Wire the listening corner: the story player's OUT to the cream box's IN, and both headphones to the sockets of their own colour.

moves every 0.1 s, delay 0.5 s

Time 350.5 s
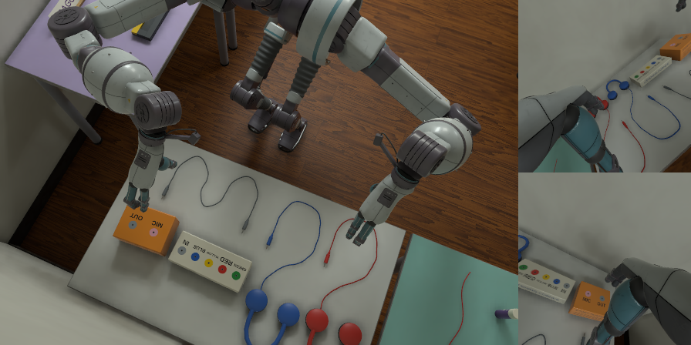C571 R436769333499600500447500415119t521486652i530630654m506630655e374747438 L576775315500600501553499585119t521513652i530370654m506370654e657795389

hold
B499501500
B497504499
B493508499
B489512498
B486516498
B483520497
B480523496
B477526495
B475530495
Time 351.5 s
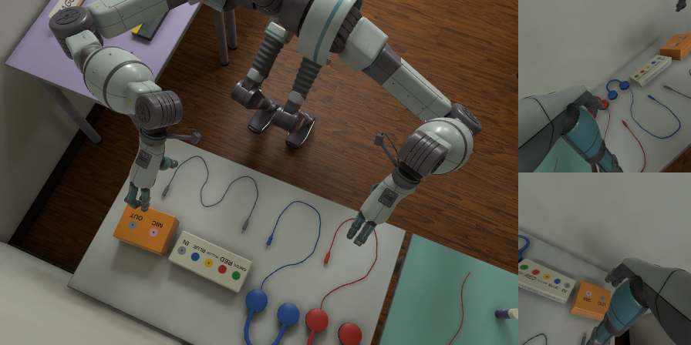C571 R437770334500600500447500415119t521486652i530630654m506630655e376747439 L577775315500600501553499584119t521513652i530370654m506370654e658795389

B473532495
B471534495
B469536495
B467538494
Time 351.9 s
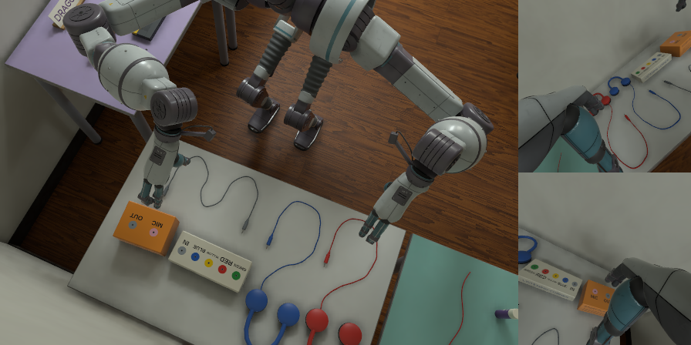C571 R446769336500600500446500416119t521486652i530630654m506630655e386747442 L586775316500600501554499584119t521513652i530370654m506370654e668795390

B466539494
B466540494
B466541494
B466540493
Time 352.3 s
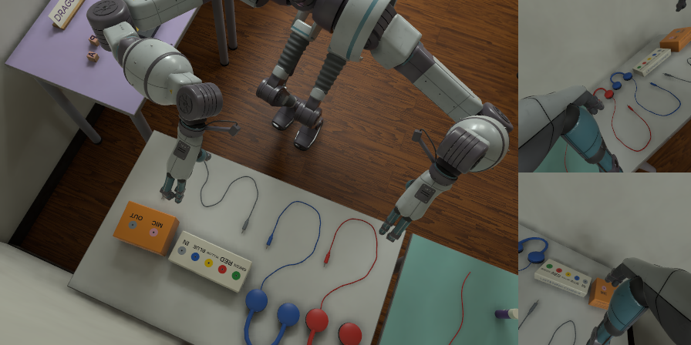C571 R461769340499600500445500417119t521486652i530630654m506630655e402747446 L601775318500600501555499583119t521513652i530370654m506370654e683795390

B466540493
B467539494
B468537494
B470535495
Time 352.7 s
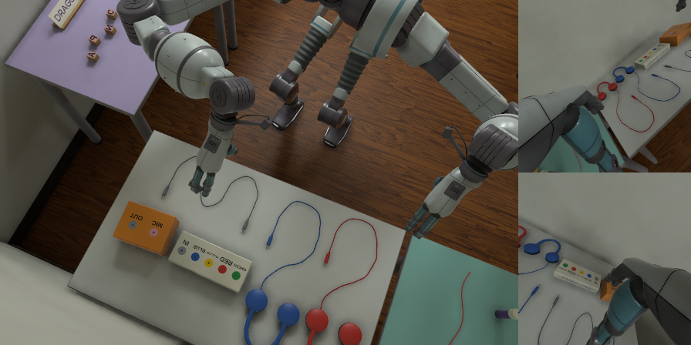C571 R480769344499600500443500418119t521486652i530630654m506630655e423747451 L619774320500600501557499582119t521513652i530370654m506370654e703795391

B471533495
B473531495
B476528495
B479525496
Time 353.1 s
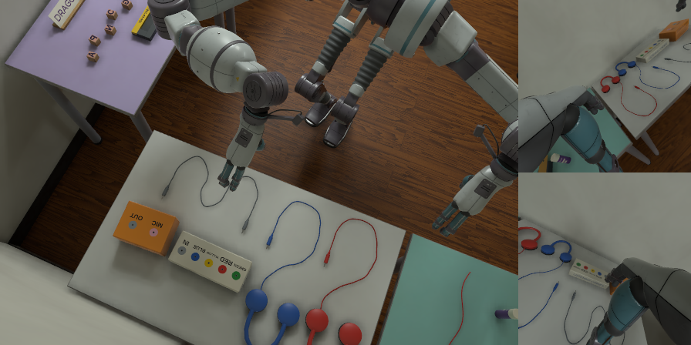C571 R499769348499600500442500419119t521486652i530630654m506630655e444747457 L638774322500600501558499581119t521513652i530370654m506370654e722795391

B482522497
B484518497
B487514498
B491510498
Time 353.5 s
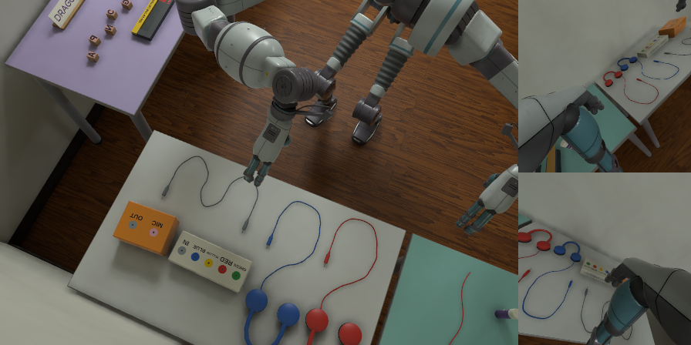C571 R515769352499600500441500420119t521486652i530630654m506630655e461747461 L653775323500600501560499580119t521513652i530370654m506370654e739795391

B495506499
hold
hold
hold
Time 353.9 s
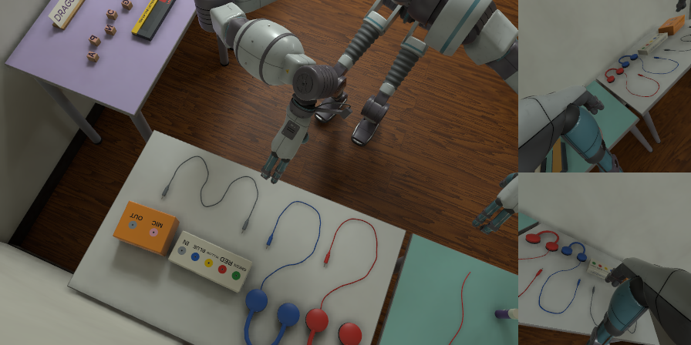C571 R526769353499600500440500420119t521486652i530630654m506630655e473747463 L664775323500600501560499580119t521513652i530370654m506370654e750795390

hold
hold
hold
hold
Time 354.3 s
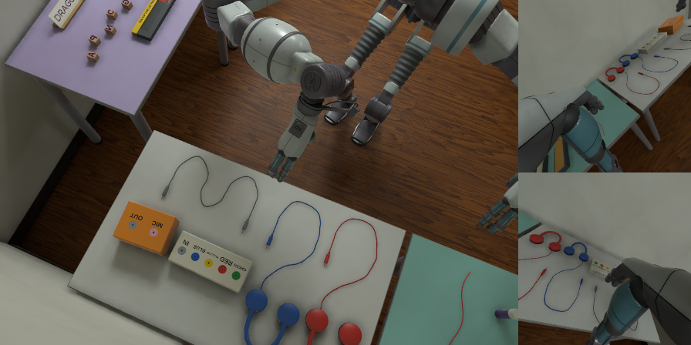C571 R529769354499600500439500420119t521486652i530630654m506630655e477747464 L667775323500600501561500579119t521513652i530370654m506370654e754795390

hold
hold
Ri498500500m500490500
Ri496500500m500463493
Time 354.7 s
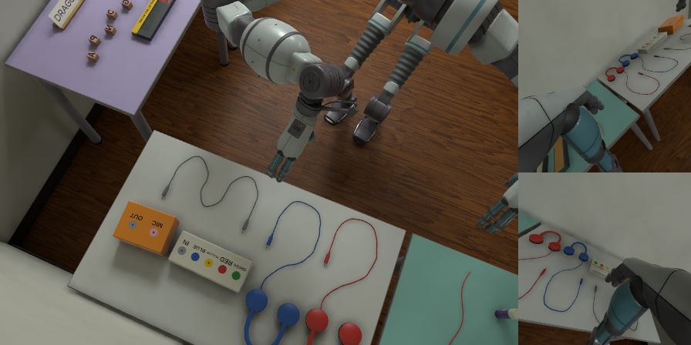C571 R529769354499600500439500420119t521486652i530630654m506630655e477747464 L667774323500600501561499579119t521513652i530370654m506370654e753795390

Ri493500499m501436468
Ri494500499m502441450
Rm503467450
Rm502489471
hold
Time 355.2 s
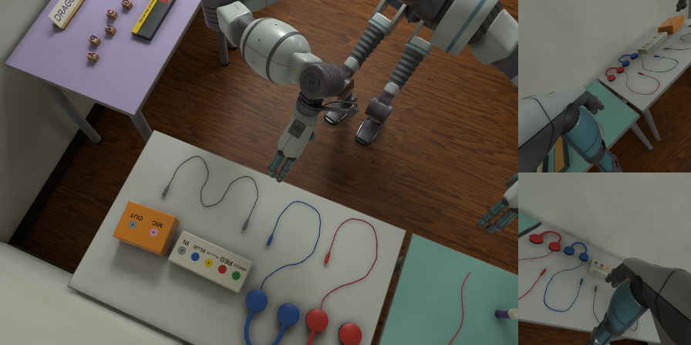C571 R529769354499600500439500420119t521486652i529630654m506623654e477747464 L667775323500600501561499579119t521513652i530370654m506370654e754795390

Rm500499496
hold
Rm500500499
hold
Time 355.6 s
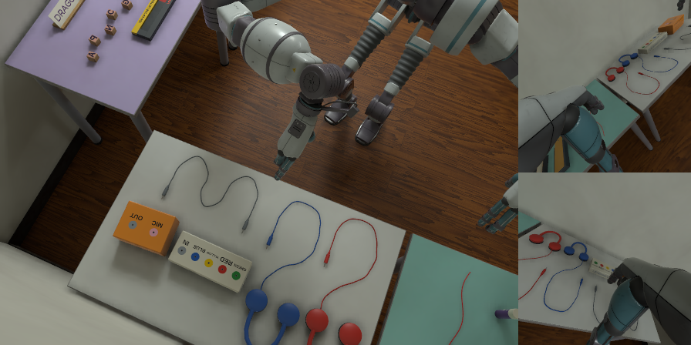C571 R529769354499600500439500420086t521486652i522629653m508556600e477747464 L667775323500600501561499579119t521513652i530370654m506370654e754795390

hold
R492505501499503499500t500503501i499490502
R482510502498507498500t500506501i499487502
R469518504496513496500t500509501i500486501
R459523506495517494500t500510500i500489500
R452527507494520494500t500510500i500490500e487521526
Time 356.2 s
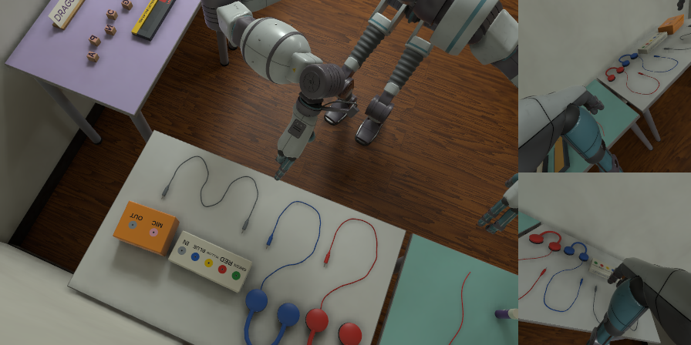C571 R529769354499600500439500420085t521486652i522629653m508554593e477747464 L667775323500600501561499579119t521513652i530370654m506370654e754795390

R450526507492521494500t500510500i500490497e487519529
R450525507491522495500t500510500i501489491e489520527
R450525508491523496500t500510500i502490486e491521525
R450524508491523497500t500510495i503491485e493518522
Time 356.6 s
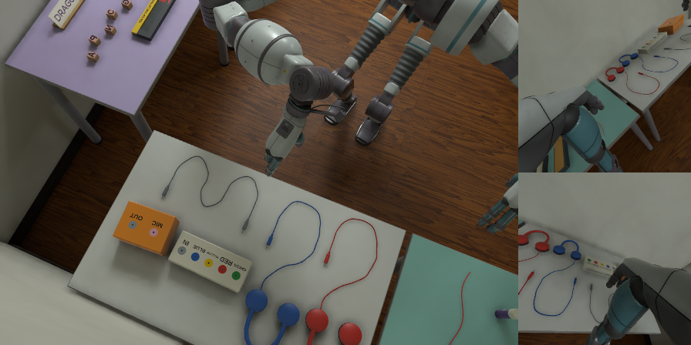C571 R520775355503600496429499429069t522494653i521614654m509554593e475751468 L667775323500600501561499579119t521513652i530370654m506370654e754795390

R450524508490523497500t501511487i502491490e494518522
R450524508490523498500t502510483i502491495e496519519
R450524507490524499500t501509485i501490499e497519516
R451524507490524500500t501509492i501495500e498518514
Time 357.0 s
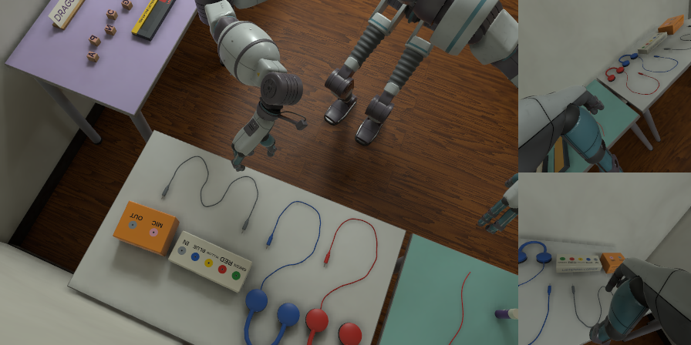C571 R499785357509598482411500454049t522507653i522599648m509554593e469760479 L667775323500600501561500579119t521513652i530370654m506370654e754795390

R452525507490523501500t500509497i500496500e500519510
R453525507490522502500t500508499i500498500e501517508
R454528506491521502500t500506500e502517505
R457532505492519503500t500502500e502516504
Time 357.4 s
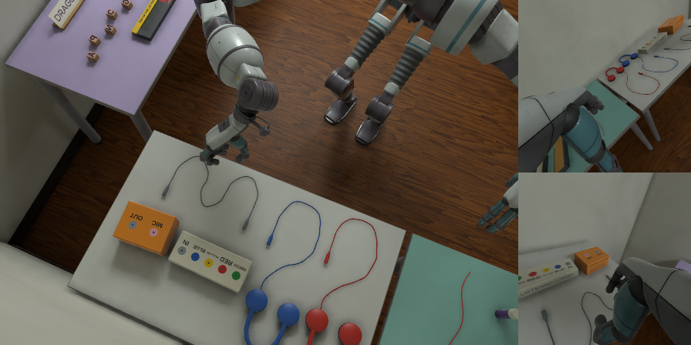C571 R478795360505594466401500486029t524522638i525587635m509554593e467768489 L667774323500600501561500579119t521513652i530370654m506370654e754795390

R460537505493516503500t500502500
R463538504495513503500t500498500i500499500
R466537504496512503500t501503498i501495498m500500498
R474529502496509502500t500502500i500499500m500500501
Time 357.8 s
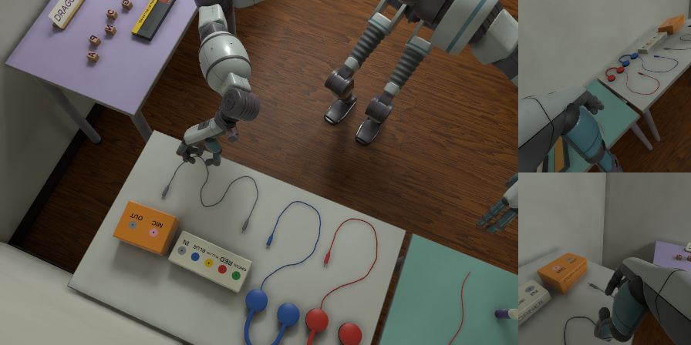C571 R457805362491588453402500519015t524532633i526581635m509554593e466775493 L667774323500600501561499579119t521513652i530370654m506370654e754795390

R483520502497506502500t500503499i500498499m500500499e502507498
R492509501t500500501i500503501m500500501
R498502500500501501500
hold
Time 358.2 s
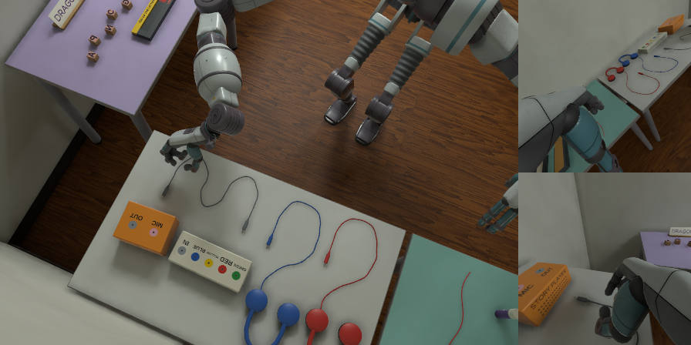C571 R439820364478583449408500540014t524534633i526580635m509554593e468783495 L667775323500600501561499579119t521513652i530370654m506370654e754795390

hold
R499502494
R497504487
R494505479
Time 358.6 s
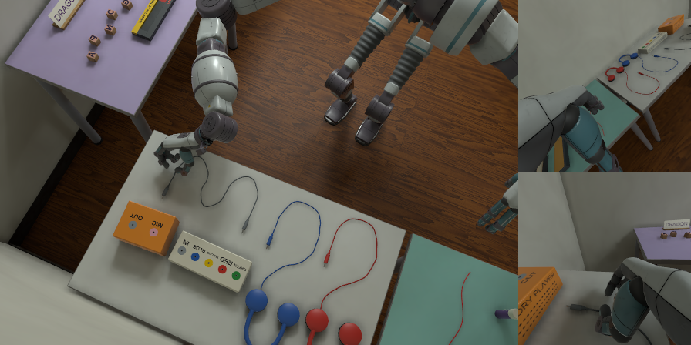C571 R433827364472581448412500547010t524536633i526580635m509554592e469787494 L667775323500600501561499579119t521513652i530370654m506370654e754795390

R493506475
R494508477
R495509482e507500481
R496510488
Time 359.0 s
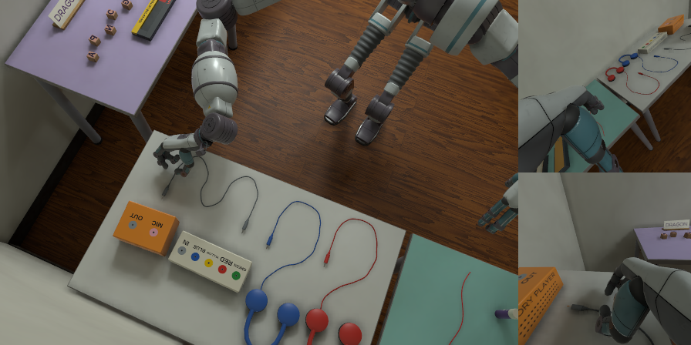C571 R432827363472581448412500547012t524536633i526581635m509554593e469787493 L667774323500600501561499579119t521513652i530370654m506370654e754795390

R497510493
R499509497
R499505499
hold
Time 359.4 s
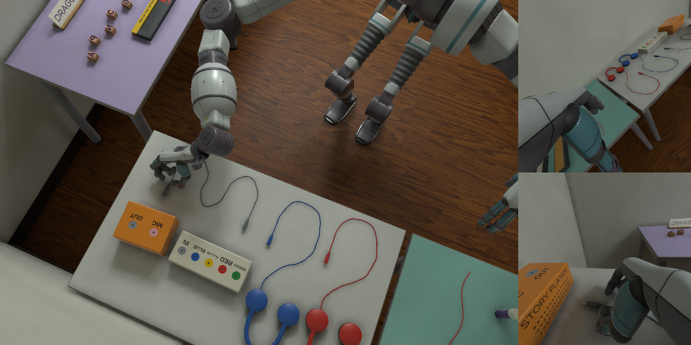C571 R430830353472581449412500547012t524536633i526581635m509554593e472788484 L667775323500600501561499579119t521513652i530370654m506370654e754795390

hold
hold
Rt500501500i500498500
Rt499505500i500495500
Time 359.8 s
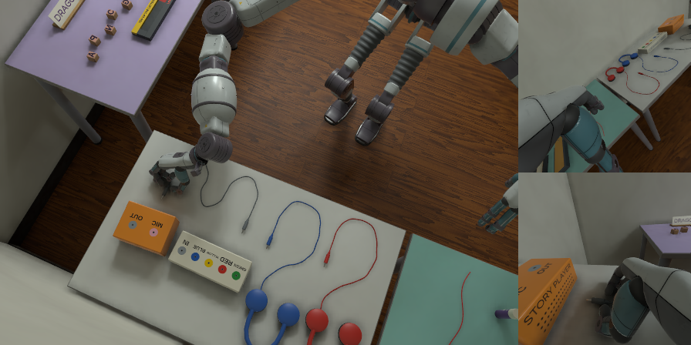C571 R429834351472581448412500547011t524536633i526581635m509554593e474789480 L667775323500600501561499579119t521513652i530370654m506370654e754795390

hold
Ri500495500
Ri500495500
Ri500495500
Rt499502500i500495500
Rt499503500i500495500
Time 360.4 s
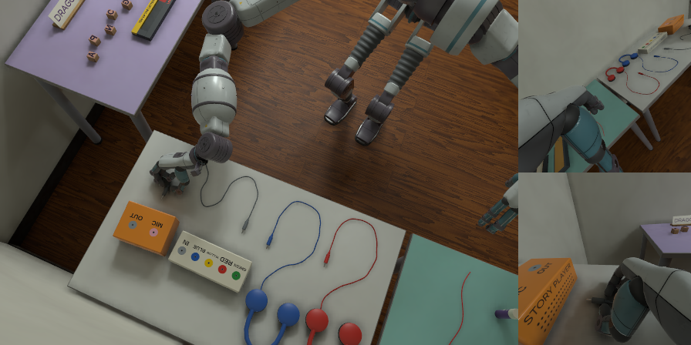C571 R429834350472581448412500547007t525539633i526578635m509554593e474789481 L667775323500600501561499579119t521513652i530370654m506370654e754795390

Rt499504501i500495500
Rt499504501i500495500
Rt499500500i500498499
Rt500504497i501495496m500500497
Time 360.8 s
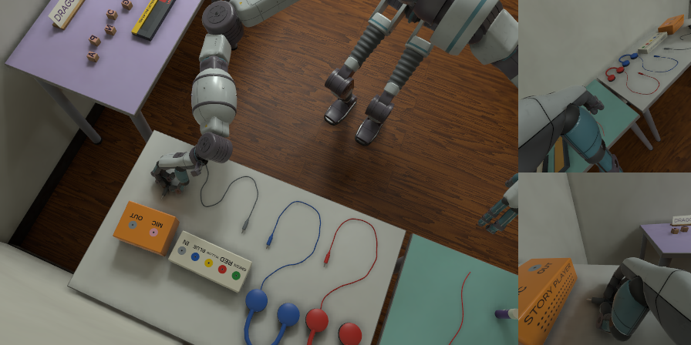C571 R429834350472581448412500547002t525541633i527572635m509554593e474789480 L667775323500600501561499579119t521513652i530370654m506370654e754795390

Rt501508495i502492494m500499496
Rt501509496m500500496
Rt501510496i502491495m500500496
R500499500t500510496m500500496
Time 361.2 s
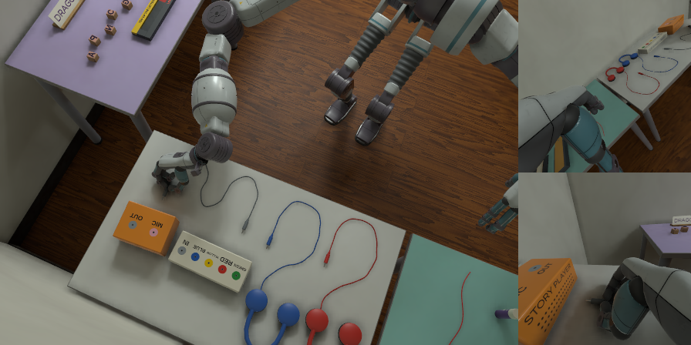C571 R429833351472581448412500547000t525543634i527568637m509554593e474789481 L667774323500600501561499579119t521513652i530370654m506370654e754795390

R500496500m500500496
R500492500t500509496i501492495m500500496
R500489500t500506497i501494497m500500496
R500487500t500504498i501495498m500500496
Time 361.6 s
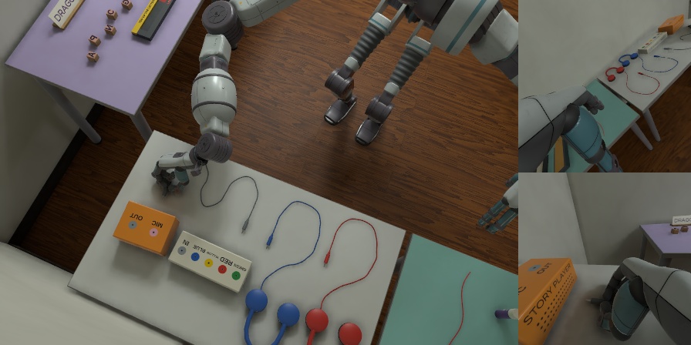C571 R429834351472581448412500547000t525543633i528568635m509554589e474789481 L667775323500600501561499579119t521513652i530370654m506370654e754795390

R500488500
Rm500501498
Rm500502498
hold
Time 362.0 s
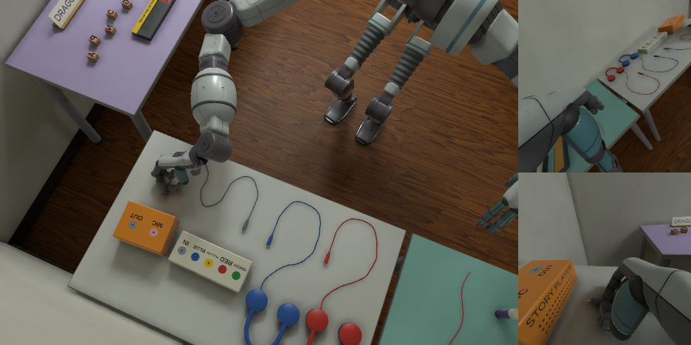C571 R429832351472581448412500547000t525543633i527568636m509554583e474789481 L667775323500600501561499579119t521513652i530370654m506370654e754795390

R500499500
hold
hold
hold
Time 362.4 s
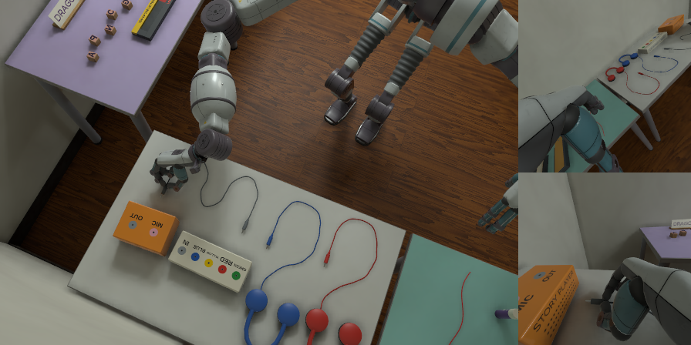C571 R429828351472581448412500547000t525543633i528568636m509555579e473787481 L667775323500600501561499579119t521513652i530370654m506370654e754795390

R498491498502497499500e497490500
R496479496505492498500
R493461493510486497500t500505498
R493451490513480496500e495467494
R492446486515477496500e497460490
